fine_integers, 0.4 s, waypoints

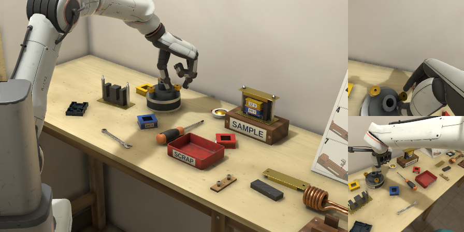R 643 -423 87, 1 0 -100, 24 -97 0, 18, tips 22 39 177, 22 94 178, 9 61 105, -14 57 94, -30 55 84. Base. Camera -1066 -263 799, 90 -8 -43, -8 -100 1
64294,-42255,8707,-31164,-3810,-168,1752,2157,3889,17677,2154,9404,17822,896,6139,10516,-1391,5706,9387,-3038,5525,8419,0,0,0

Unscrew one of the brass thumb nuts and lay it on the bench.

64295,-42242,8649,-31150,-3906,-105,900,2157,4489,17677,2161,8802,17828,878,6160,10552,-1393,5709,9385,-2959,5523,8394,4,0,5
